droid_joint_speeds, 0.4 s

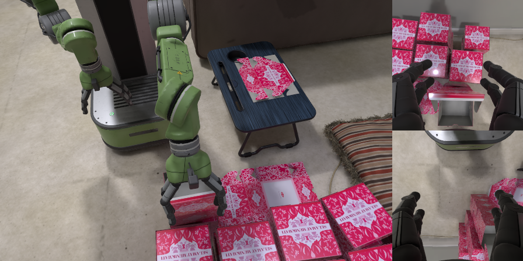R joints -24 -42 93 66 71 -160 5, 383 -62 556, 0 0 -100, 0 100 0, 126, tips 18 -74 147, 18 74 147, -18 74 147, -18 -74 147. L joints -5 65 12 22 22 -81 116, 837 141 618, 50 -2 -87, -4 -100 0, 89, tips 18 53 147, 18 -53 147, -18 -53 147, -18 53 147. Torso joints 316. Camera 1074 118 1214, -60 10 -79, 22 98 -4

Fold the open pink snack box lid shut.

[0.00, -0.01, 0.04, -0.02, 0.04, -0.05, 0.04, 0.00, 0.000, 0.000, 0.000, 0.000, 0.000, 0.000, 0.000, 0.000, 0.000, 0.000, 0.000, 0.000, 0.00, 0.02, -0.05, 0.07, 0.02, -0.05, 0.02, 0.29, 0.000, 0.000, 0.000, 0.000, 0.000, 0.000, 0.000, 0.000, 0.000, 0.000, 0.000, 0.000, -0.062]
